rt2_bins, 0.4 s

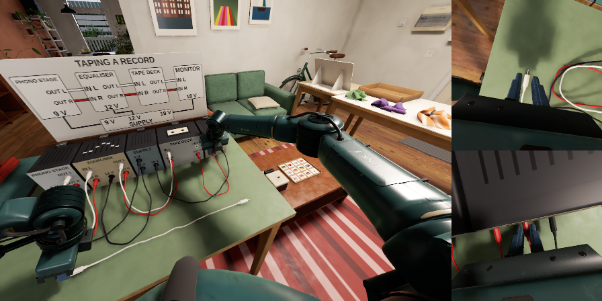R 658 -76 47, 39 9 -92, 19 -98 -2, 13. L 301 324 43, -12 42 -90, 97 25 -1, 21. Base. Camera 113 -19 479, 77 -17 -62, -22 -98 0

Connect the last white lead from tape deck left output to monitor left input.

0 101 123 155 127 127 121 195 128 128 128 128 128 128 207 128 128 128
